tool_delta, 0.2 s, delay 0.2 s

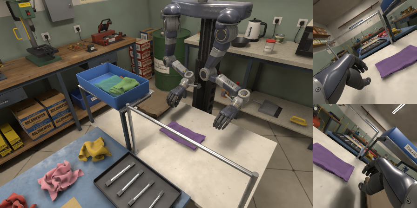R 85 741 1002, -33 87 -38, -57 -50 -65, 31, tips 15 24 124, 21 69 125, 4 70 125, -13 70 122, -28 72 110. L 315 742 796, -46 85 -25, 57 50 65, 23, tips 15 -28 125, 21 -66 125, 4 -66 125, -12 -67 121, -28 -69 109. Base. Camera 845, -3 58 81, 100 5 0

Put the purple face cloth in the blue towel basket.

R516513502509507484529t500486500i500515500m500514500r500515500l500515499 L500500500500500500501t500500500i500500500m500500500r500500500l500500500 B500500500
